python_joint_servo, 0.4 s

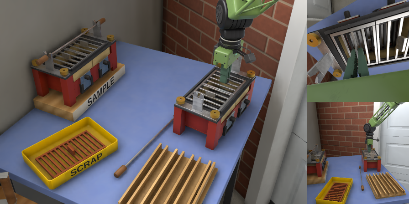R joints 11 43 89 0 48 -45, 923 -163 116, 0 0 -100, -57 82 0, 5. Torso joints 560. Base. Camera 66 416 797, 74 -29 -60, -35 -93 1
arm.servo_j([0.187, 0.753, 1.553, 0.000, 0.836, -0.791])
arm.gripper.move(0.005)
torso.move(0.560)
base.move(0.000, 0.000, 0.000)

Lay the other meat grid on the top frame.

arm.servo_j([0.188, 0.754, 1.554, 0.001, 0.835, -0.792])
arm.gripper.move(0.020)
